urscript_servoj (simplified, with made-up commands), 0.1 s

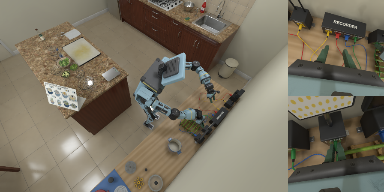R joints 97 0 -108 50 -129 59 84, 696 -51 49, 61 -16 -78, -25 -97 0, 11. L joints 103 43 -90 85 -113 56 35, 667 242 176, 56 -14 -81, -25 -97 0, 45. Torso joints 470. Base. Camera 441 -871 1643, -29 43 -85, 85 53 -2
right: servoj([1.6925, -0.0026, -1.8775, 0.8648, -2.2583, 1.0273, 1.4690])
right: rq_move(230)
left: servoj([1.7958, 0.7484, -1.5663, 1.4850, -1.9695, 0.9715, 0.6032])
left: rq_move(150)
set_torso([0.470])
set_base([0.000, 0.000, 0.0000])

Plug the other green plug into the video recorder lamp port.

right: servoj([1.6950, 0.0041, -1.8819, 0.8834, -2.2699, 1.0321, 1.4870])
right: rq_move(255)
left: servoj([1.7966, 0.7494, -1.5662, 1.4876, -1.9704, 0.9725, 0.6048])
set_base([0.000, 0.000, -0.0003])
